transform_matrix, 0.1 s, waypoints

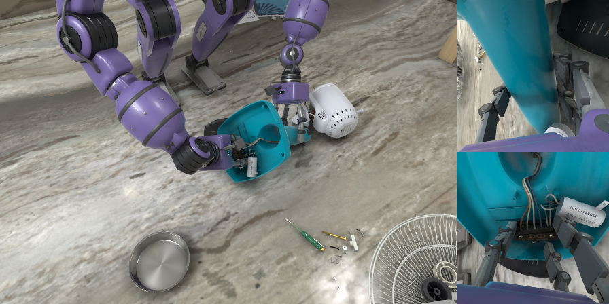R 452 -32 78, -29 68 -67, 68 -34 -65, 55. L 492 147 70, 59 -38 -71, -81 -27 -53, 68. Camera 931 -348 778, -54 33 -78, 53 85 -1
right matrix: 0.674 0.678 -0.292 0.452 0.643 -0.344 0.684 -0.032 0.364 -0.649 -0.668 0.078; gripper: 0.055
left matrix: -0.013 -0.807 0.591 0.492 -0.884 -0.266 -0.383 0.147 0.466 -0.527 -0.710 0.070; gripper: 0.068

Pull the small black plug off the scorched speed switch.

right matrix: 0.684 0.686 -0.249 0.453 0.632 -0.386 0.671 -0.042 0.364 -0.617 -0.698 0.086; gripper: 0.046
left matrix: -0.020 -0.805 0.593 0.492 -0.893 -0.252 -0.373 0.151 0.450 -0.537 -0.714 0.070; gripper: 0.050
